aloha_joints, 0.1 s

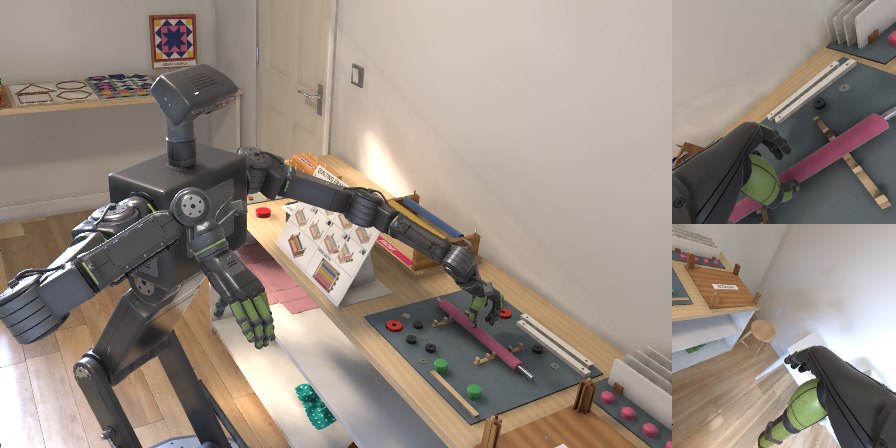R joints 96 69 -62 129 -101 98 -120, 401 -270 1171, 0 0 -100, 100 -8 0, 96, tips 15 -12 123, 21 106 124, 4 106 125, -13 107 122, -28 104 102. L joints 65 38 -70 49 37 -69 78, 636 451 864, 0 -1 -100, -51 -86 1, 37, tips 15 -21 124, 24 -73 126, 6 -73 125, -10 -40 66, -21 -39 60. Torso joints 461. Base. Camera 1009 -1052 1857, -44 78 -44, 86 51 6
[1.141, 0.661, -1.230, 0.859, 0.639, -1.212, 1.370, 0.39, 0.015, -0.021, 0.124, 0.024, -0.073, 0.126, 0.006, -0.073, 0.125, -0.010, -0.040, 0.066, -0.021, -0.039, 0.060, 1.675, 1.210, -1.088, 2.258, -1.762, 1.705, -2.087, 1.00, 0.015, -0.012, 0.123, 0.021, 0.106, 0.124, 0.004, 0.106, 0.125, -0.013, 0.107, 0.122, -0.028, 0.104, 0.102, 0.461, 0.000, 0.000, 0.000]

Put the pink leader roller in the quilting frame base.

[1.119, 0.634, -1.234, 0.813, 0.621, -1.177, 1.378, 0.39, 0.015, -0.021, 0.124, 0.024, -0.073, 0.126, 0.006, -0.073, 0.125, -0.010, -0.040, 0.066, -0.021, -0.039, 0.060, 1.675, 1.210, -1.088, 2.258, -1.762, 1.705, -2.087, 1.00, 0.015, -0.012, 0.123, 0.021, 0.106, 0.124, 0.004, 0.106, 0.125, -0.013, 0.107, 0.122, -0.028, 0.104, 0.102, 0.461, 0.000, 0.000, 0.000]
